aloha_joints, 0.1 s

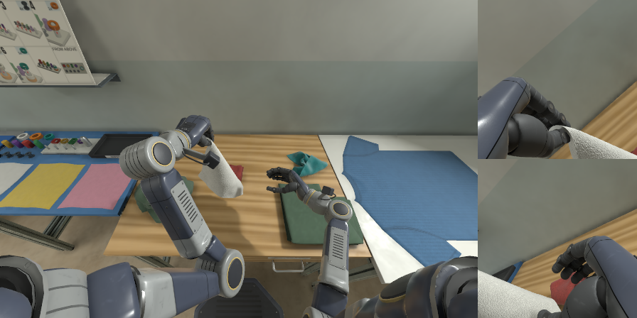R joints 65 -3 -41 94 79 -69 -7, 470 -117 313, 13 97 -22, 99 -12 7, 50, tips 15 14 124, 21 79 126, 4 79 126, -13 80 122, -28 82 109. L joints -56 42 50 127 -11 -89 -29, 496 92 492, 46 -13 -88, -85 23 -48, 0, tips 16 -40 125, 22 -51 126, 3 -48 126, -13 -47 122, -28 -49 109. Torso joints 648. Base. Head 0 49. Camera 111 -1 846, 66 0 -75, 0 -100 0
[-0.971, 0.731, 0.870, 2.215, -0.193, -1.549, -0.499, 0.00, 0.016, -0.040, 0.125, 0.022, -0.051, 0.126, 0.003, -0.048, 0.126, -0.013, -0.047, 0.122, -0.028, -0.049, 0.109, 1.131, -0.059, -0.722, 1.637, 1.386, -1.201, -0.118, 0.52, 0.015, 0.014, 0.124, 0.021, 0.079, 0.126, 0.004, 0.079, 0.126, -0.013, 0.080, 0.122, -0.028, 0.082, 0.109, 0.648, 0.000, 0.000, 0.000, 0.002, 0.852]

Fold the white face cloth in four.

[-0.981, 0.719, 0.871, 2.220, -0.189, -1.530, -0.494, 0.00, 0.020, -0.078, 0.105, 0.019, -0.029, 0.115, 0.005, -0.038, 0.120, -0.013, -0.047, 0.122, -0.028, -0.050, 0.109, 1.135, -0.120, -0.710, 1.601, 1.424, -1.180, -0.127, 0.52, 0.015, 0.014, 0.124, 0.021, 0.079, 0.126, 0.004, 0.079, 0.126, -0.013, 0.080, 0.122, -0.028, 0.082, 0.109, 0.648, 0.000, 0.000, 0.000, 0.001, 0.852]
